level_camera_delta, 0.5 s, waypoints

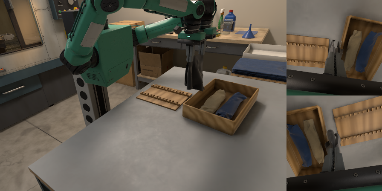R 200 277 840, 0 100 -1, -75 0 66, 3. L 280 276 933, 0 100 -1, 76 -1 -66, 2. Base. Camera 514, -3 48 88, 100 6 0

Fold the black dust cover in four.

R477473503500500500498 L477472504500500500498 B500500500
